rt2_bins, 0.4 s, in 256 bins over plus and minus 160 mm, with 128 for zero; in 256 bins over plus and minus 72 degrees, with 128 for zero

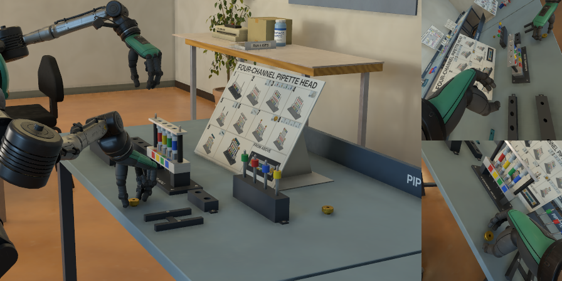R 419 -167 19, 1 0 -100, 86 51 1, 40, tips 15 19 125, 24 74 126, 6 75 125, -10 40 66, -22 39 60. L 579 206 221, 0 0 -100, -51 86 0, 33, tips 15 -23 125, 23 -71 125, 6 -71 126, -10 -40 66, -21 -39 60. Base. Camera -67 -1651 548, 41 88 -24, 91 -42 0

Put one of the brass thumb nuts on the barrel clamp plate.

0 127 128 128 128 128 128 195 128 131 128 128 122 128 128 124 128 128 128 128 128 128 128 128 128 128 128 128 128 165 128 128 128 128 128 128 128 128 128 128 128 128 128 128 128 128 128 128
